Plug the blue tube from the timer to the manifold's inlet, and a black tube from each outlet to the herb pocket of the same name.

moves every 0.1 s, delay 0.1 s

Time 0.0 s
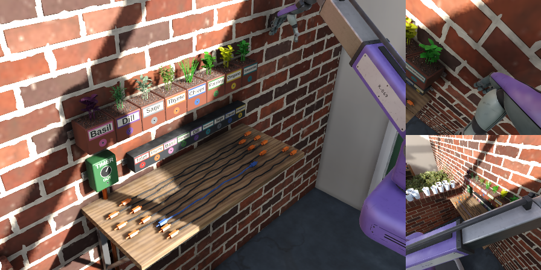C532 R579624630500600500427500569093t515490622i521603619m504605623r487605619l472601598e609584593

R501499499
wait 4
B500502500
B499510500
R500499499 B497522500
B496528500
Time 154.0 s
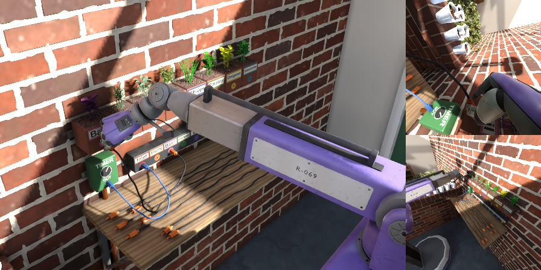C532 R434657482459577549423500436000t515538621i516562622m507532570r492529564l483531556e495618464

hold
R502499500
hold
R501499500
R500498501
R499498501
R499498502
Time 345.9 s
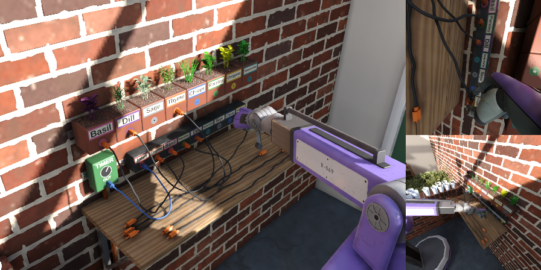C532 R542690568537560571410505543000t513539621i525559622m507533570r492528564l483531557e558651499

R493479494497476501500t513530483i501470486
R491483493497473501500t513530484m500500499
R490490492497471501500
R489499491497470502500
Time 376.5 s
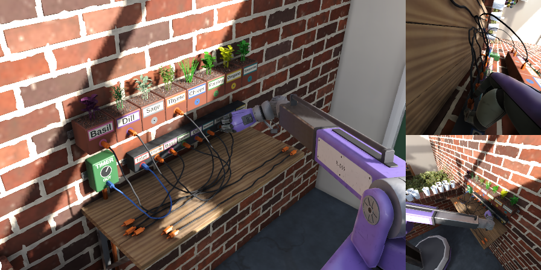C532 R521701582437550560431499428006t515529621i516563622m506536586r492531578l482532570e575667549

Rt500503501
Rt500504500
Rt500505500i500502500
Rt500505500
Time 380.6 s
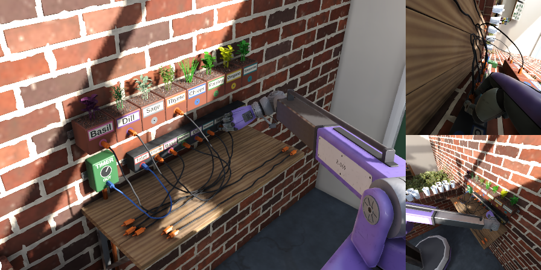C532 R520701584429550550442500418000t523542620i515568623m507532570r492529564l483531556e574667559

hold
Rt499502498i500499500
Ri500498500
Ri500497500
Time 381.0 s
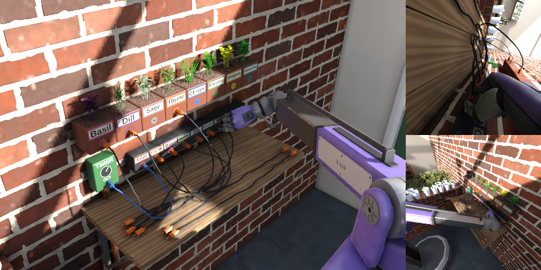C532 R520701584429550550443500418000t523541620i515570623m507532570r493529564l483531556e574667559

Ri500497500
R502498497497504496500t500503499i500497500
R503498495493507492500i500496500
R504497493491509490500
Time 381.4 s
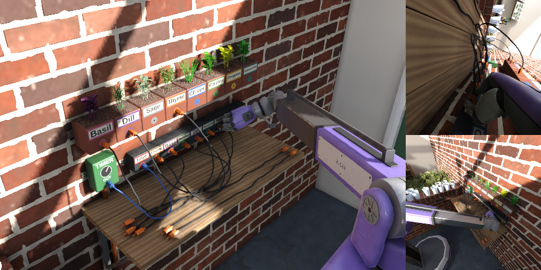C532 R520701584430552550441500419000t522541619i515567623m507532570r493529564l483531556e574667559

R505497493491509489500i500496499
R505497493491510489500
R505497493490510489500t500504499
R505496493490510490500t500505498
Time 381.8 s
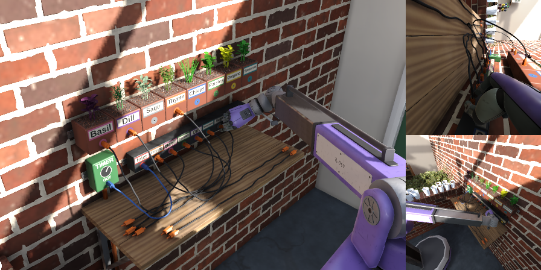C532 R522701582443565550433499426000t522541619i515566623m507532570r493529564l483531556e571660555

R505496494491509490500i500497500
R503498496494506493500t500501500
Ri500499500
Rt500498501i500501500
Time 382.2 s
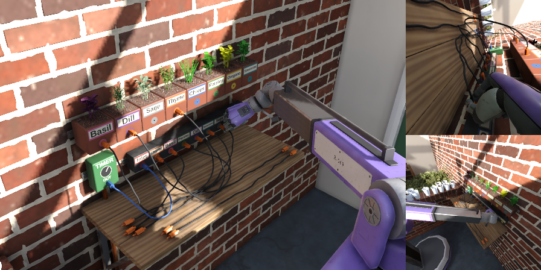C532 R524701580460578547424500435000t522545618i516563622m507532570r493529564l483531556e569655552

Rt493492504i500499500m499504517r499502514l499501515
Rt493496504i501496500
Ri500499500
Rt498503501i500501500
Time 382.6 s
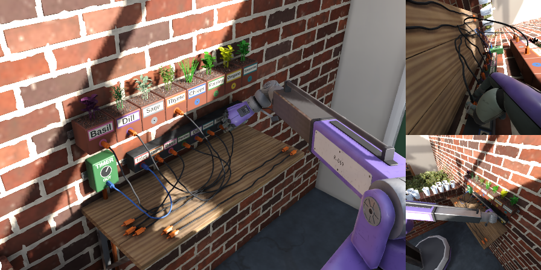C532 R524701580460579547423500436000t517539621i516562622m507534582r492530574l482531567e568655552

Ri500499500
Rt500505498i501494499m500500499r500500498l501500499
Rm500498497r500499496l501500497
Ri501494499m500498496l502499496
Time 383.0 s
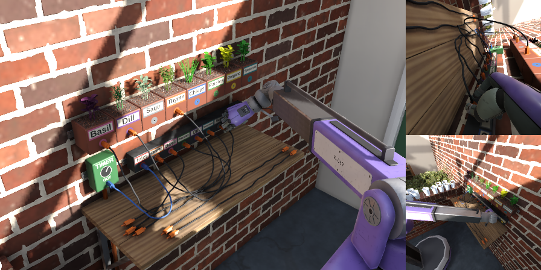C532 R524701580460579547423500436000t516540623i516562622m506536586r492531578l482532571e568655552

Rt500507497i501493498m500498496r500499496
R500498500t501513494i502487496m500498496r500499496l501499496
R499497501t501516493i502485495m501498496r500499496l501499496
R497497503i502485495m501499496r500499496
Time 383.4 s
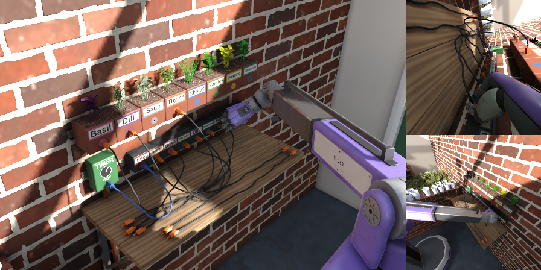C532 R524701580460579547423500436000t516542621i517557621m506535582r492530574l483531566e568655552

R496498505t501516493i503485495m501499496r500499496l501500496
R495499507t501518492i503483494m500499496r500499496
R494499508t501521490i503481492m500499496r500499496l501500497
R494499508t500521490i502480492m500499496r500499496l501500497
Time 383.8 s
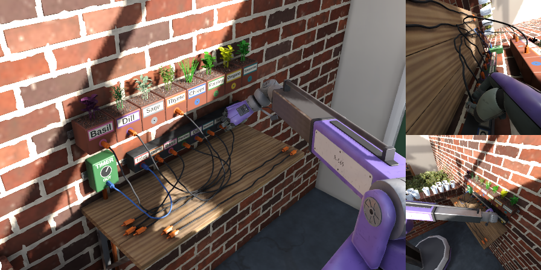C532 R524700581460579547424500436000t519543621i519555621m507534579r492529570l483530561e568655554

R493499509t499522490i502481492m500499496r500500496
R493500510m500499496
R492500511t499524489i503482491m500499496r500500497l500501499
Rt499526488m500499496r500500497
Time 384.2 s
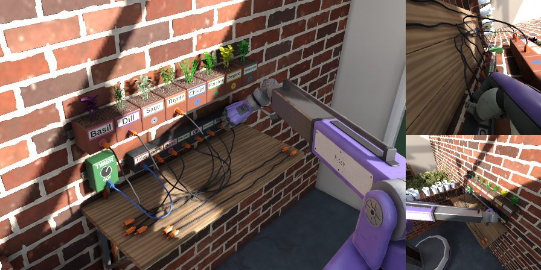C532 R524700582460579546424500435000t520543622i519550620m507533575r492528566l483530558e567655555

Rm500499496
Rr499501498
hold
hold
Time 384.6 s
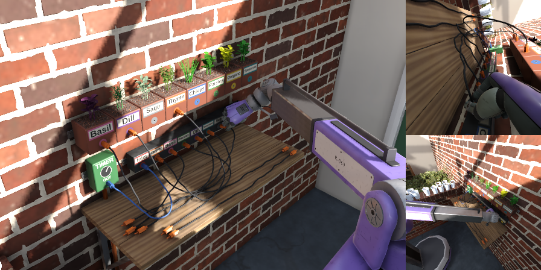C532 R524700582461580546424500435000t520542623i519550619m507533571r492528564l483531557e567655555

R498498499
R504496491r500500499
R505496490t498518491i501490496m500500503r500500502l501500503
Rt496500497i499503501m500501508r500499506l500500505
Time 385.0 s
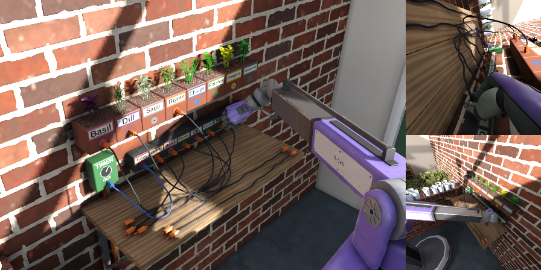C532 R523700581460579547424500435000t519543623i518551620m507533571r492529564l483531557e567654553

Rt496488499i498512503m500502510r499501509l500501512
Rt496486499i498513502m500502507l500500507
Rt497485500r500501505
Rt499493500m500502507r500501503l500501502
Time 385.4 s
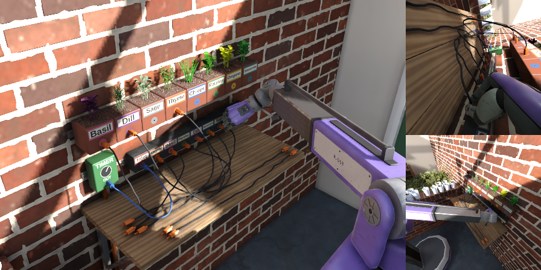C532 R525699579460579547423500436000t516535622i516561622m506534580r491529573l482531565e568654551

Rt500498500i500501500r500501503l500501502
Rl500501502
Rt500501501r500501502l500501502
Rl500500504
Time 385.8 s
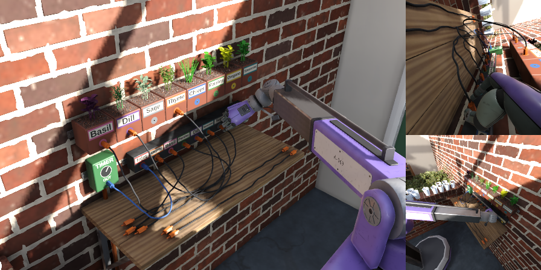C532 R525699579460579547423500436007t515528621i515565623m507536586r491530577l482532567e569654551

Rr500501501l500500503
Rt500501500
R501498500
R501497501
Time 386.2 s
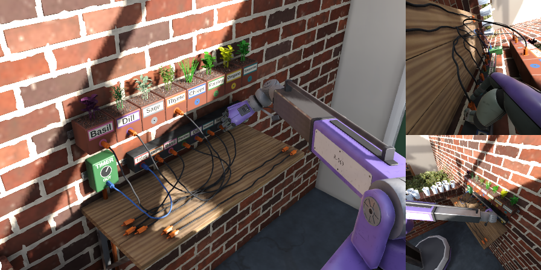C532 R525699579460579547423500436007t515529622i515565623m506536587r491531578l482532570e569654551

hold
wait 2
R500501499
R500502499t500503500i499502501
R500502499t500506500i500499500
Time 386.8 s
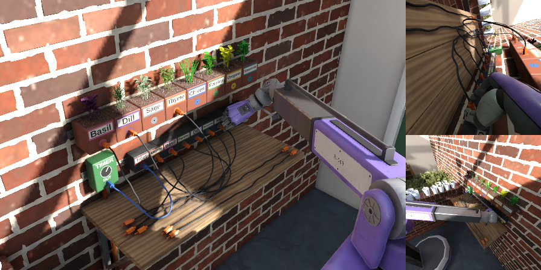C532 R525699580460579547423500436006t515529622i515565623m506536587r491531578l482532570e569654552

Ri500498500
Rt500505500i500496500
R500499499t500505500i501496500
Rt500505500i501495499
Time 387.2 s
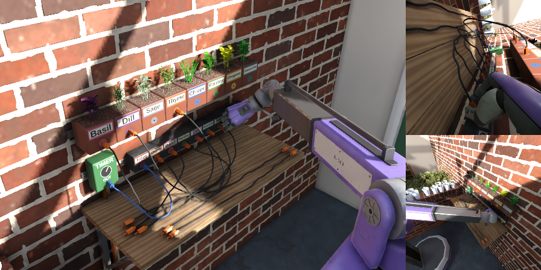C532 R525700580460579547423500436001t515534622i515565623m506536587r491531578l482532570e569654552

Rt500505500i501495499
Rt500505499
Rt500505499i499503500
Rt500503498i499505501m500500499r500500499
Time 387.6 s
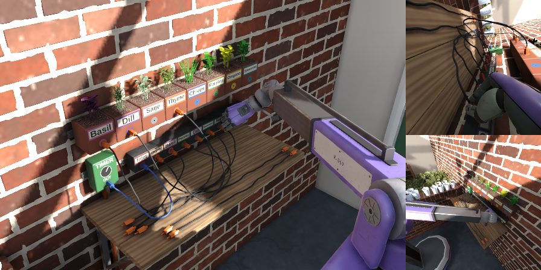C532 R525700579460579547423500436000t515539623i516560622m506537587r491531578l482532570e568654552

Rt500504498i499503501m500498496r500499496l501500498
Rl501499497
Rt499500500i500503500m500500501r499500500l500500501
Rt499502501i500499500r500500502
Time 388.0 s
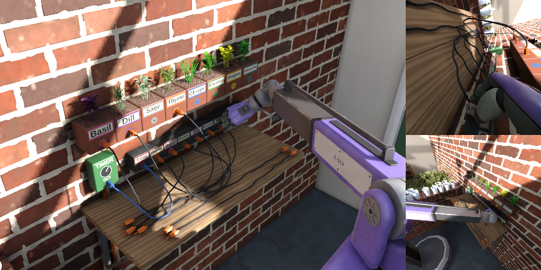C532 R525700580460579547423500436000t516541621i516564622m506536586r492531577l482532569e569654552

Ri500496500l500501503
Rt500504500
Ri501495499m500499500
Ri501495499
hold
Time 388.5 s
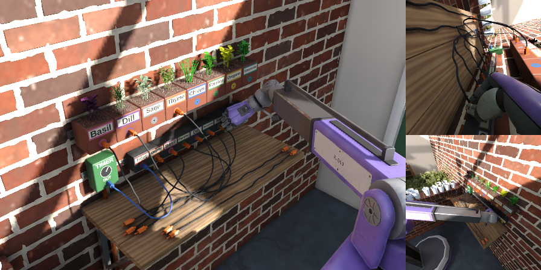C532 R525700579460579547423500436000t515540623i516561622m506537587r492531579l482532570e568654552

R500499501t500504498i500501500r500500499
R499499502t501511496i501494499m500498498r500500497l501500499
Rm500498496r500499496l501500497
Rr500499496l501499496
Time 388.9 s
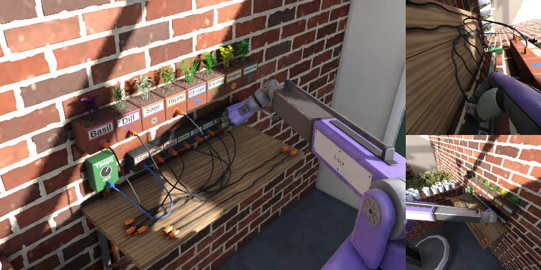C532 R524700580460579547423500436000t516541622i517558622m506537587r492531578l482532570e568654552

R500500500m500498496r500499496l501499496
R500500501t500510496i501494498m500498496r500499496l501499496
R499500503m500498496r500499496
R497500505t499509497i500495498m500498496r500499496l501500497
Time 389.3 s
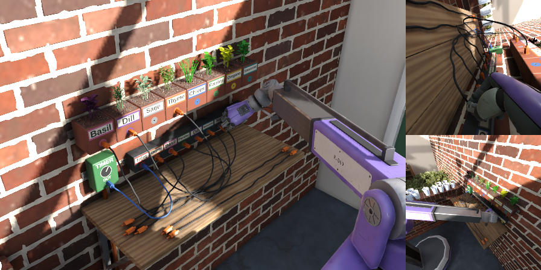C532 R524700580460579547423500436000t517544622i517555621m506537584r492530574l483531565e568655553

R495500506m501498496l501500499
R494500507i500495499r500500497
R493501509i501495499r500500499l500500501
R493502509l500501502
